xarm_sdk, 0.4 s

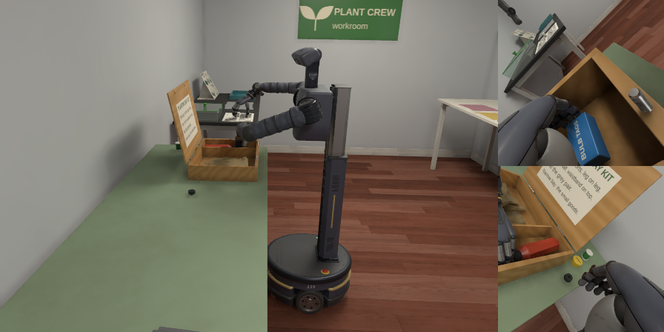R 460 -502 1012, 12 7 -99, 85 51 14, 72, tips 15 3 125, 21 90 125, 4 90 126, -13 91 122, -27 91 109. L 432 -264 829, 9 -9 -99, -2 100 -9, 76, tips 15 -2 125, 21 -92 125, 4 -92 125, -13 -92 122, -27 -93 108. Base. Camera 275 2169 1588, 4 -94 -33, -100 -5 2
right.set_servo_cartesian([459.7, -502.4, 1012.5, 171.7, 0.1, 121.0])
right.set_gripper_position(639)
right.move_thumb(14.7, 3.0, 124.7)
right.move_index(21.3, 90.2, 125.4)
right.move_middle(3.9, 90.3, 125.5)
right.move_ring(-12.9, 90.9, 121.9)
right.move_little(-27.2, 91.1, 108.5)
left.set_servo_cartesian([432.4, -263.6, 829.0, -174.8, 5.2, -178.1])
left.set_gripper_position(669)
left.move_thumb(14.9, -1.6, 124.6)
left.move_index(21.3, -91.9, 125.5)
left.move_middle(4.0, -92.3, 125.2)
left.move_ring(-12.9, -92.4, 121.7)
left.move_little(-27.2, -93.0, 107.8)
base.move(0.0, 0.0, 0.0)

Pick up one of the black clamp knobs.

right.set_gripper_position(638)
right.move_thumb(14.7, 2.8, 124.7)
right.move_index(21.3, 90.4, 125.4)
right.move_middle(3.9, 90.4, 125.6)
right.move_ring(-12.9, 90.8, 121.8)
right.move_little(-27.4, 92.0, 108.2)
left.set_servo_cartesian([431.8, -263.5, 868.1, -174.8, 5.2, -178.1])
left.set_gripper_position(671)
left.move_thumb(15.0, -2.1, 124.5)
left.move_index(21.3, -92.2, 125.5)
left.move_middle(4.0, -92.5, 125.2)
left.move_ring(-12.8, -92.6, 121.7)
left.move_little(-27.5, -94.7, 107.3)
